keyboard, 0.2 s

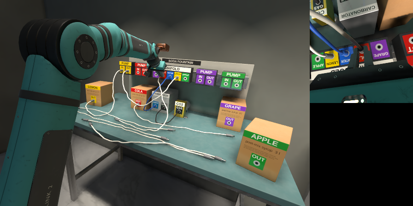R 50 140 1030, 37 62 69, -88 1 47, 13. Base. Camera 1198, 2 31 95, 100 -6 0

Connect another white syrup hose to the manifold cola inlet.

> d1 w6 k3 l7 x13
